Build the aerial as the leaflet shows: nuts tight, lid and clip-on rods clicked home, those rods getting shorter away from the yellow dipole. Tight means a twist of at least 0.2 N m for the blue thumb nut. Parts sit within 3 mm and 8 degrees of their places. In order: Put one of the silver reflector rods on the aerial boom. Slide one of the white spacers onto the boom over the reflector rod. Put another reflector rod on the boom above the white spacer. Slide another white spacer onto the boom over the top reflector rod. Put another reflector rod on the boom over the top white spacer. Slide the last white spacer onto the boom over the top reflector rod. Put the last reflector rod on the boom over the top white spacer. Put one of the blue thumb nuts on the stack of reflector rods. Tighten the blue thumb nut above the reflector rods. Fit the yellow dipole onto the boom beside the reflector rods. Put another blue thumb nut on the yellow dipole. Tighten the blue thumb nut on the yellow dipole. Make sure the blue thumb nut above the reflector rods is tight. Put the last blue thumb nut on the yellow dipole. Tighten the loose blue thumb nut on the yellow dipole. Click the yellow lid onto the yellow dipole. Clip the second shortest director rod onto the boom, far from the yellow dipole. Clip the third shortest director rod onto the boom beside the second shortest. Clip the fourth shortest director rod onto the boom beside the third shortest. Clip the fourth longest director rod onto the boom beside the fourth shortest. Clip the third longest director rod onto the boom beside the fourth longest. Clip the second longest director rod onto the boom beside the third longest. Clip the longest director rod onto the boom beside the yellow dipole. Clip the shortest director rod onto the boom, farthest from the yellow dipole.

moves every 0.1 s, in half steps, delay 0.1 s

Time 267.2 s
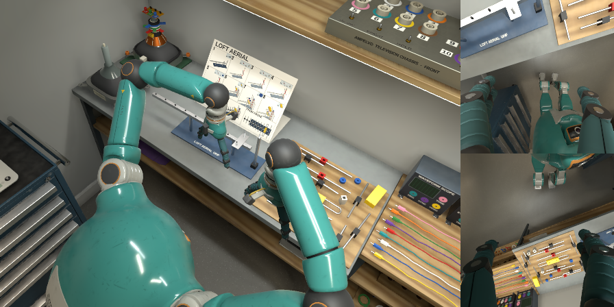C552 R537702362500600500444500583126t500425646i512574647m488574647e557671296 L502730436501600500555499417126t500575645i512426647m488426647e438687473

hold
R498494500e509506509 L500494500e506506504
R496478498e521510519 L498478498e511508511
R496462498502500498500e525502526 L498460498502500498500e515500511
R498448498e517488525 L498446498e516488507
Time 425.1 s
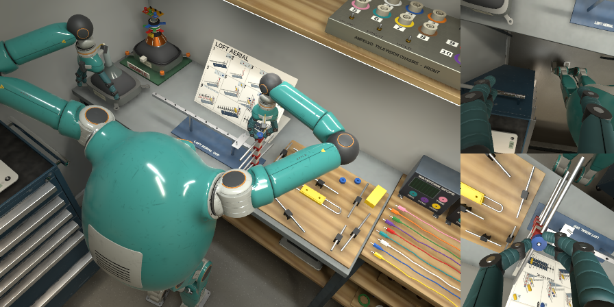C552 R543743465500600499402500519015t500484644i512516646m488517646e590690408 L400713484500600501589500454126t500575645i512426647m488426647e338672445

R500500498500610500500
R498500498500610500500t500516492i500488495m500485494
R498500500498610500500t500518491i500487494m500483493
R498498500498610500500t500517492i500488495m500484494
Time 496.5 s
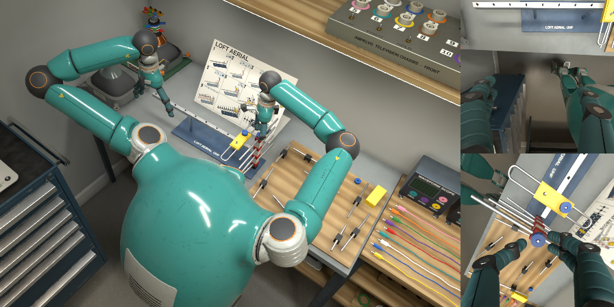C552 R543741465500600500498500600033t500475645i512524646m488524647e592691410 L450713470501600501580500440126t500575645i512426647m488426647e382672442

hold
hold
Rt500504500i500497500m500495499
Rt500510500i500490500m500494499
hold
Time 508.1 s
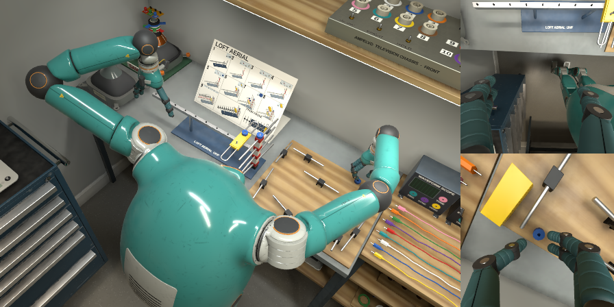C552 R648779450500600500400500496033t500475646i512524646m488524647e616712384 L450713470501600501580500440126t500575645i512426647m488426647e382672442

hold
R498514502
R496530502
R496536502
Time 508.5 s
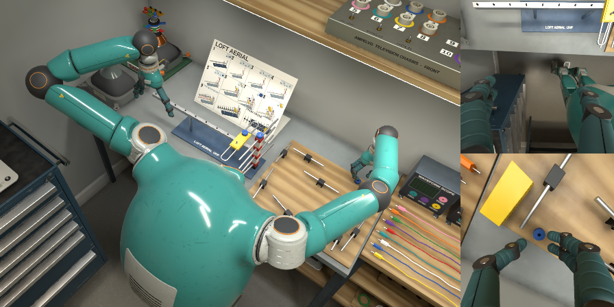C552 R648781451500600500400500496033t500474646i512524646m488524647e616713384 L450713470501600501580500440126t500575645i512426647m488426647e382672442

R498530502
R498528500
R500526500
R500516500
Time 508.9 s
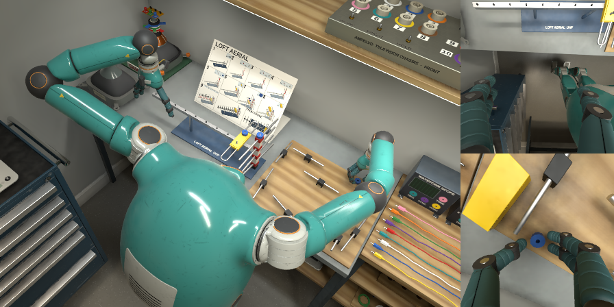C552 R647788451500600500400500496033t500475646i512524646m488524647e614717385 L450713470501600501580500440126t500575645i512426647m488426647e382672442

R500504500
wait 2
Rt500504500i500496500m500495500
Rt500505500m500494500
Rt500505500i500496500
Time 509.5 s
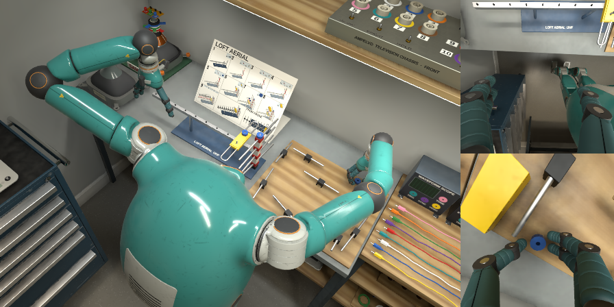C552 R647789451500600500400500496032t500475646i512523646m488524647e614718385 L450713470501600501580500440126t500575645i512426647m488426647e382672442

Rt500505500i500495500m500494500
Rt500505500
Rt500501500i500499500m500498499
Rt500505498i500497499m500495498
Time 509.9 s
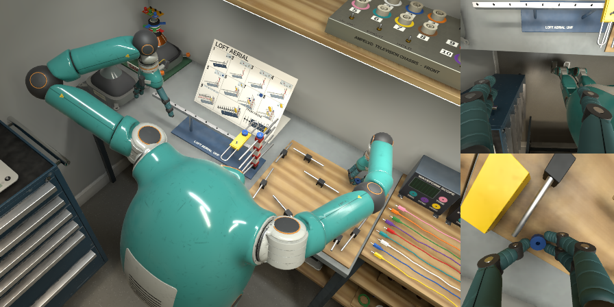C552 R647789451500600500400500496020t500481646i512518646m488517647e614718385 L450713470501600501580500440126t500575645i512426647m488426647e382672442

Rt500507497i500496498m500494497
R500498500t500506498i500497499m500495499
R500488500i500497499m500494498
R500476500t500507498i500496499
